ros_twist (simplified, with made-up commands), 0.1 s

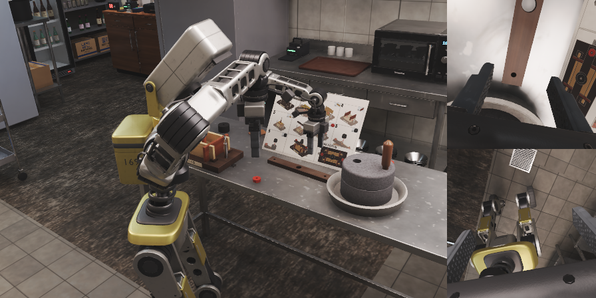R 302 -157 1261, 0 0 -100, 0 -100 0, 110. L 508 369 977, 0 0 -100, 60 80 0, 62. Base. Camera 351 -1186 1760, -12 89 -45, 99 10 -6

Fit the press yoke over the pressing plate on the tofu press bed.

right_twist: {linear: {x: 0.000, y: 0.000, z: 0.000}, angular: {x: 0.00, y: 0.00, z: 0.00}}
right_gripper: {position: 0.110}
left_twist: {linear: {x: 0.026, y: -0.033, z: -0.114}, angular: {x: 0.01, y: 0.03, z: 0.07}}
left_gripper: {position: 0.062}
cmd_vel: {linear: {x: 0.000, y: 0.000}, angular: {z: 0.00}}
